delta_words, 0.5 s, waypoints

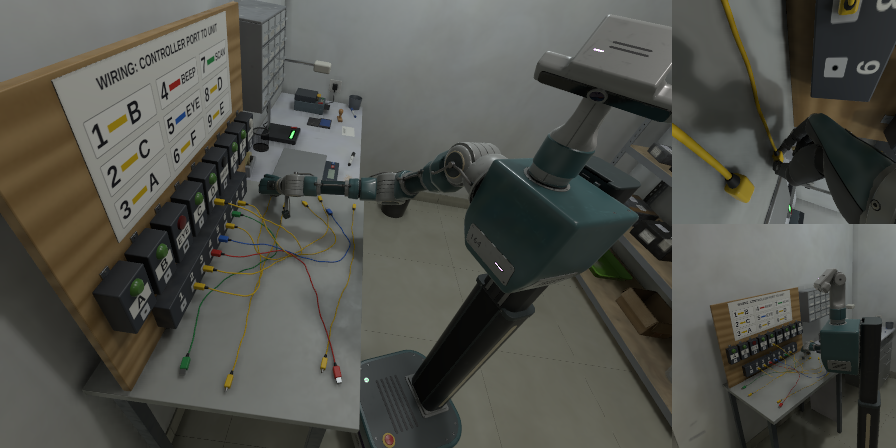R -143 767 1042, 4 67 74, -100 0 5, 2, tips 15 34 125, 16 58 126, 7 43 72, -10 40 64, -21 40 58. Base. Camera 1562, 10 65 76, 99 -15 0

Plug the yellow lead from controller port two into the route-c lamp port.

R up 12 close 2t502516494i502486495m500500494r500500494l500501496 B500500500
